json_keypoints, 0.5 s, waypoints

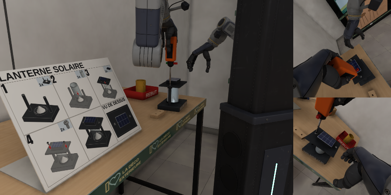R 491 -210 180, -1 0 -100, 67 74 -1, 66, tips 15 6 124, 21 87 125, 4 87 125, -13 88 122, -28 90 109. L 450 -30 287, 1 -1 -100, -70 71 -1, 36, tips 18 -21 124, 21 -72 125, 4 -71 125, -12 -65 122, -28 -67 109. Base. Camera -513 434 352, 91 -33 -26, -34 -94 0
{"right": {"points": [492.3, -210.4, 299.8, 462.1, -242.2, 180.1, 519.8, -178.0, 179.6], "thumb": [14.7, 5.9, 124.4], "index": [20.8, 87.3, 125.3], "middle": [4.0, 87.2, 125.2], "ring": [-12.5, 87.9, 121.7], "little": [-27.8, 89.9, 108.8]}, "left": {"points": [449.2, -29.4, 407.1, 430.6, -10.4, 286.9, 469.5, -50.2, 287.4], "thumb": [18.3, -20.6, 124.3], "index": [21.4, -71.7, 125.3], "middle": [3.7, -70.8, 125.0], "ring": [-12.2, -65.1, 122.0], "little": [-27.6, -67.0, 109.1]}, "base": [0.0, 0.0, 0.000]}

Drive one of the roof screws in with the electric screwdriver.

{"right": {"points": [494.5, -211.4, 299.3, 462.5, -243.1, 179.8, 520.5, -177.8, 178.9], "thumb": [14.7, 5.6, 124.4], "index": [20.7, 87.4, 125.3], "middle": [4.0, 87.4, 125.2], "ring": [-12.4, 88.2, 121.6], "little": [-27.8, 90.0, 108.8]}, "left": {"points": [448.4, -30.1, 399.4, 435.3, -16.9, 279.4, 461.7, -44.1, 279.5], "thumb": [14.2, -51.8, 114.1], "index": [20.8, -51.6, 119.4], "middle": [4.8, -60.1, 121.4], "little": [-27.4, -67.5, 109.0]}, "base": [0.5, -0.1, 0.000]}
